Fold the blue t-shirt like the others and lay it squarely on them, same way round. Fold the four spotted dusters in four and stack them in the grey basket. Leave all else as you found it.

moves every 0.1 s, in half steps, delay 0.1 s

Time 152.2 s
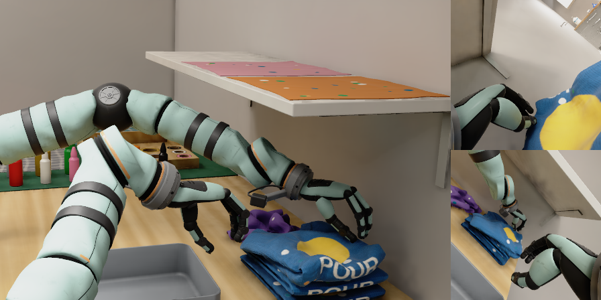C513 R502579461536592513587462532028t513519604i518560605m504560605e452576380 L557588493551582474427557537005t513469605i517452605m503452606e450545532

L504502487498500496500
L507506483
L510506479498500496500
L507506478
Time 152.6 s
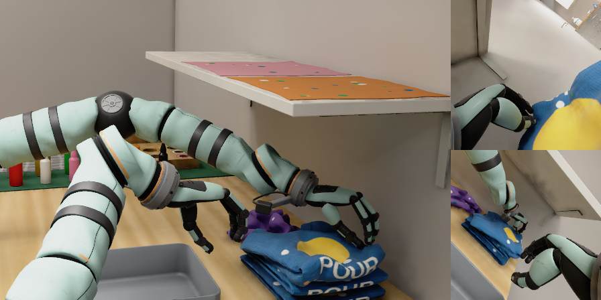C513 R502579461536592513587462532028t513519604i518560605m504560605e451576380 L560589489552581473428559537005t513469605i517452605m503452606e452549529

L505508479498498496500
L505506479498498496500
L505508479498498496500
L504510478
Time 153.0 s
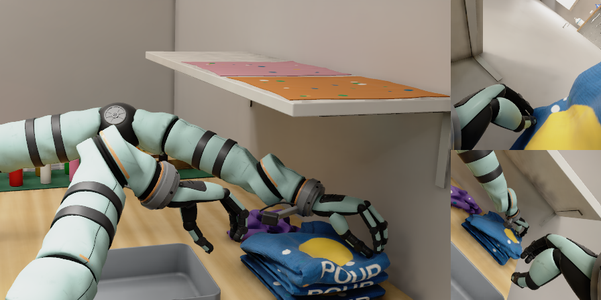C513 R502579461536592513587462532028t513519604i518560605m504560605e451576380 L562592485554579472429561535005t513469605i517452605m503452606e454554525

L502510478500498496500
L501506479499498494500
L496496484497498495500
L493482486497500495500
